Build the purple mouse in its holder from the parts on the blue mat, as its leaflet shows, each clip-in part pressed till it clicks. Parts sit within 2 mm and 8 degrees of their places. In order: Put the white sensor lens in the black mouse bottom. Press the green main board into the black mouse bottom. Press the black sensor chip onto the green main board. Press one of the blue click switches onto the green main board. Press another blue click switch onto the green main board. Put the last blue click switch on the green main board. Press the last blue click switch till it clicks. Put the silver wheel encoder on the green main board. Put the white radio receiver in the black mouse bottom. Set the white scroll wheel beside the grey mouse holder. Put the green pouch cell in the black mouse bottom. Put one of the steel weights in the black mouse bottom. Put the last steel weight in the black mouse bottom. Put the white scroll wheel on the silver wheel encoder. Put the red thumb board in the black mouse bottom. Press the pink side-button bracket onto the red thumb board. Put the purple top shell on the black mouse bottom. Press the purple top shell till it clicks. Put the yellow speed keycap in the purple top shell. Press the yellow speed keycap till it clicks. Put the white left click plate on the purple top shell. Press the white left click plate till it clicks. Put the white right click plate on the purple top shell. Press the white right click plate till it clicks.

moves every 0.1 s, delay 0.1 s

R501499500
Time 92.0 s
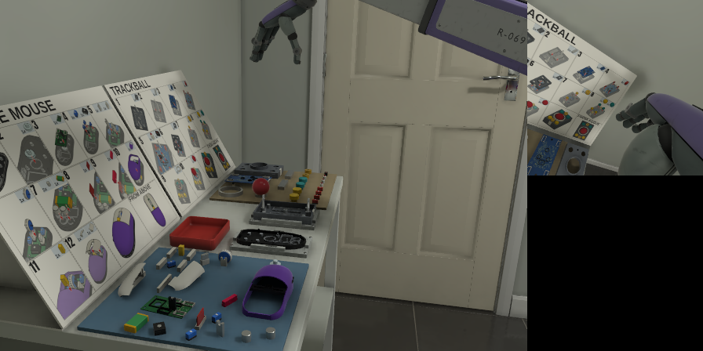C517 R507516543500600500413500550093t515490622i521603619m504605623r487605619l472601598e549474515

R501496500
R501490499e500491500
R501482499e501482499
R501475500e499476499
R501473500e500474500
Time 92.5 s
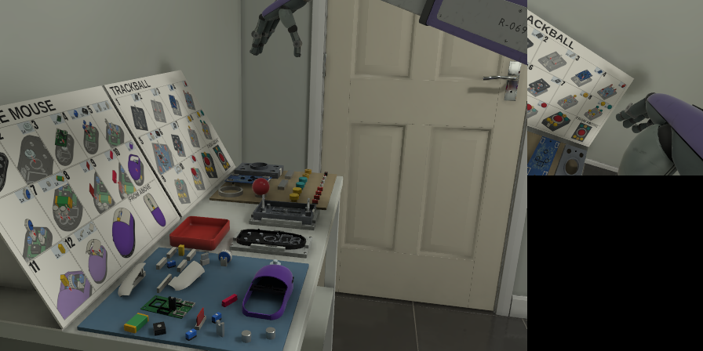C517 R507511543500600500413500550093t515490622i521603619m504605623r487605619l472601598e549470515

R501475500e500476500
R501479500e500479500
R501479500e500479500
R501480499e500481500
R501487499e500487499
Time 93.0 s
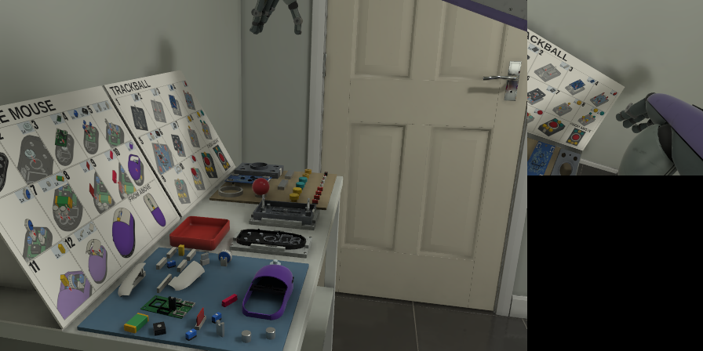C517 R507499543500600500413500550093t515490622i521603619m504605623r487605619l472601598e549458515

hold
R501499500
hold
hold
hold
B498502500
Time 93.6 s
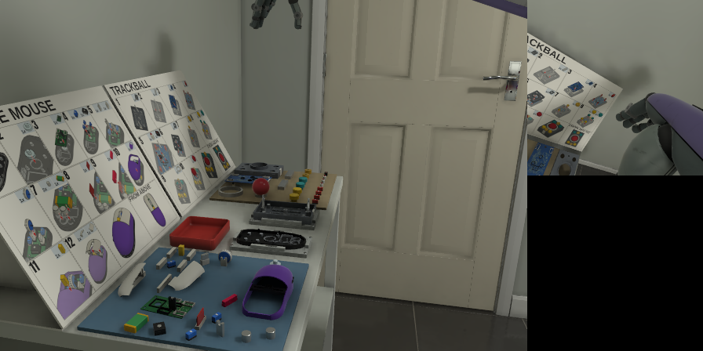C517 R507497543500600500413500550093t515490622i521603619m504605623r487605619l472602598e549455515

B491508500
B480517500
B470525500
B462532500
B457536499
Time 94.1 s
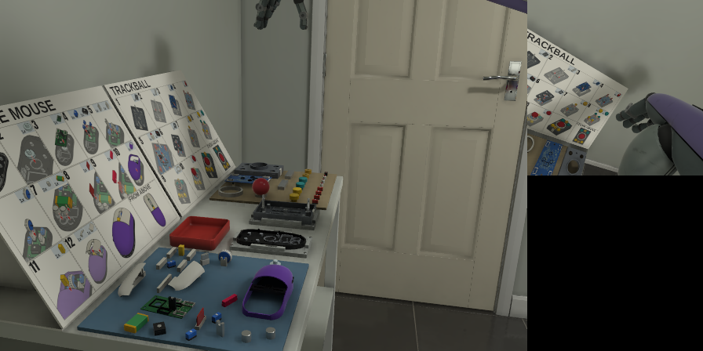C517 R511497534500600500413500550093t515490622i521603619m504605623r487605619l472602598e553454505

B455538499
B456538500
R500499500 B460534500
B467528500
B476520500
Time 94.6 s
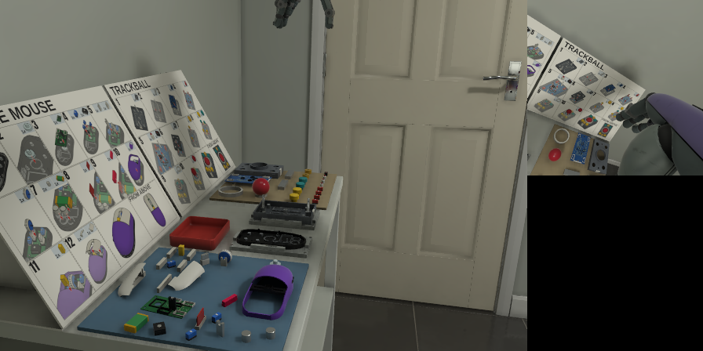C517 R521497505500600500413500550093t515490622i521603619m504605623r487605619l472602598e563455478

B487511500
hold
hold
hold
hold
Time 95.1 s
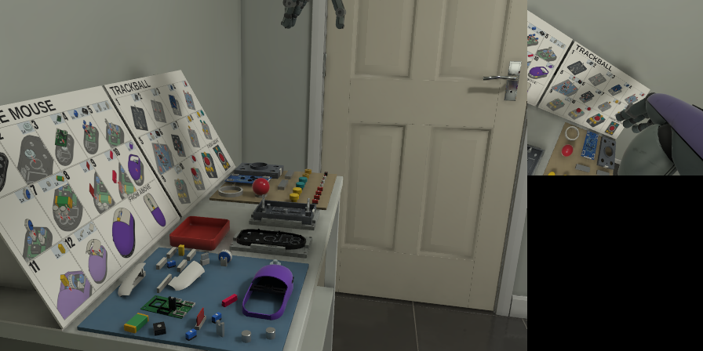C517 R524497498500600500413500550093t515490622i521603619m504605623r487605619l472602598e566455470

hold
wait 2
Rm500499500
Ri498500500m500485501r500493502l500498501
Ri496500500m500461494r500464501l501481507
Ri495500500m501443477r501442485l504457503
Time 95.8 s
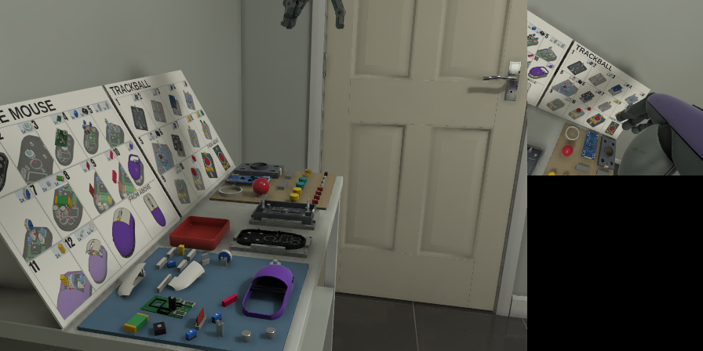C517 R524497498500600500413500550093t515490622i520603619m504595624r487600621l472600600e566455469

Rm502451466r503441464l509441481
Rm502473472r504464463l509454467
Rr502486474
Rm501497494l503494489
Rr501499495l502498495
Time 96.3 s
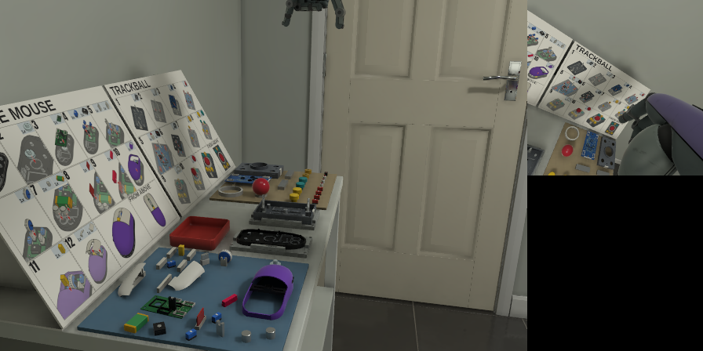C517 R524497498500600500413500550065t515490622i516603619m506537589r491532582l481534574e566455469

R499503490500501500500t500504500i500497501r501499497l501499497
R497509475500503499500t500508500i499494502
R495514461501505498500t500510500i499491502r500500498
R494517454501507498500t500510499i499490502
R493519450500507498500t500509496i500491498
